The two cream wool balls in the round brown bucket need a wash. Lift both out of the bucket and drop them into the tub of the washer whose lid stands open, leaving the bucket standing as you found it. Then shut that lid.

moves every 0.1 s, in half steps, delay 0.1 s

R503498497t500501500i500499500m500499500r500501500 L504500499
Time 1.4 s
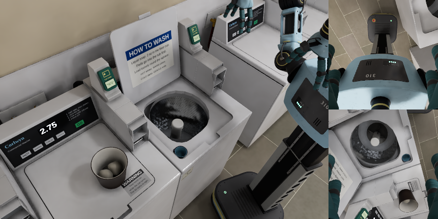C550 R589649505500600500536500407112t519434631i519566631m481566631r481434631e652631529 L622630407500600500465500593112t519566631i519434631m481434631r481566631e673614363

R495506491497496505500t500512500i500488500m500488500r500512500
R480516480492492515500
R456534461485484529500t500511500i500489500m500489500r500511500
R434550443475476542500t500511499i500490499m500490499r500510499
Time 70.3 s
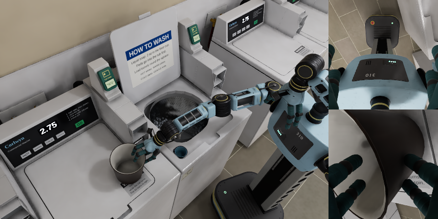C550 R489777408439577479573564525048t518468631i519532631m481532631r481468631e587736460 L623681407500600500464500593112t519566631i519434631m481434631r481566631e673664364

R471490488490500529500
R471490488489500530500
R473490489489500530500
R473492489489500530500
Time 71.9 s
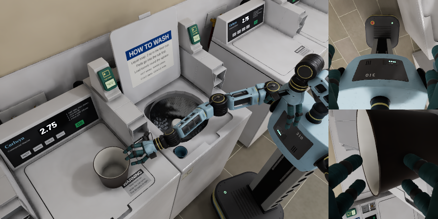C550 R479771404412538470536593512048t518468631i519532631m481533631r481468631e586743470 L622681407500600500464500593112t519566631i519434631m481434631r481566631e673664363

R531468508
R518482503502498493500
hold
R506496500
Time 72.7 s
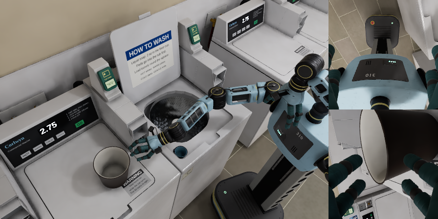C550 R484765406415544470542590514048t518468631i519532631m481533631r481468631e585741477 L623681407500600500464500593112t519566631i519434631m481434631r481566631e673664364

Rt500511500i500510500m500510500r500506500
Ri500510499m500510499r500506500
Ri500510499m500510499r500506500
Ri500510499m500510499r500506500
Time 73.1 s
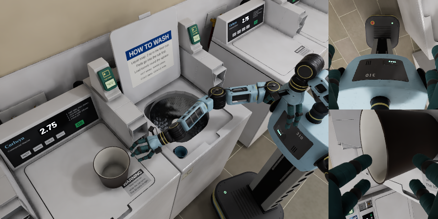C550 R484765406415544471542590514048t518480631i519544631m481545631r481476631e585741477 L622681407500600500464500593112t519566631i519434631m481434631r481566631e673664364

Ri500510499m500510499
Ri500510498m500510498
Ri500510498m500510498
Ri500510497m500510497
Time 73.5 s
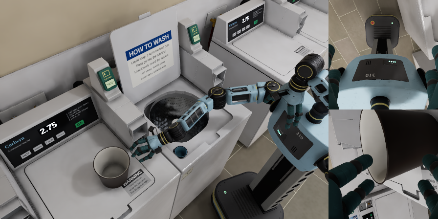C550 R484765406415544470542590514059t518480631i519556629m481556629r481480631e585741477 L623681407500600500464500593112t519566631i519434631m481434631r481566631e673664364

Ri500509497m500509497
Ri500508498m500508498
hold
Ri500504499m500504499
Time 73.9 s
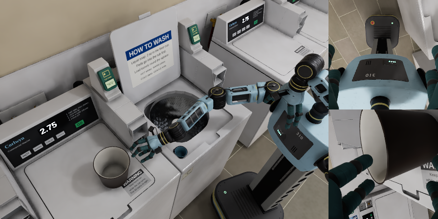C550 R484765406415544470542590514071t518480631i519567626m481567626r481480631e585741477 L623681407500600500464500593112t519566631i519434631m481434631r481566631e673664364

Ri500504499m500504499
R503492500i500504499m500504499e499490496 L504494499
R503482500e499480496 L504484499e497486500
R503470500i500503499m500503499e499466496 L504470499e497474500
R504456499i500503499m500503499e500456494 L504458499e497460500
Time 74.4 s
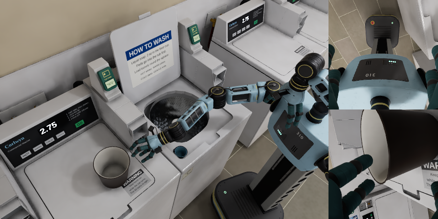C550 R484764406415544471542590514074t518480631i519571625m481571625r481481631e585740477 L623680407500600500464500593112t519566631i519434631m481434631r481566631e673664364

R504442499i500503499m500503499e500446494 L504444499e496450501
R504430499i500503499m500503499e500438494 L504432499e496442508
R504426499i500503499m500503499e499434496 L504426499e503438516
R503428500m500503499e500434494 L503430500e502438512
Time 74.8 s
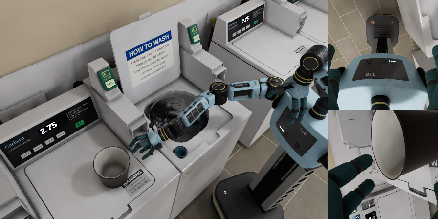C550 R484754406415544471542590514078t518480631i519574624m481575624r481481631e585730477 L623670407500600500465500594112t519566631i519434631m481434631r481566631e673654364

R503434500i500503499m500503499e500438494 L503434500e500438506
R503436500m500503499e500438494 L502438499e496440498
R504438499i500503499m500503499e500438494 L503438497e496440498
R504436499m500503499e500438494 L503438497e497440500
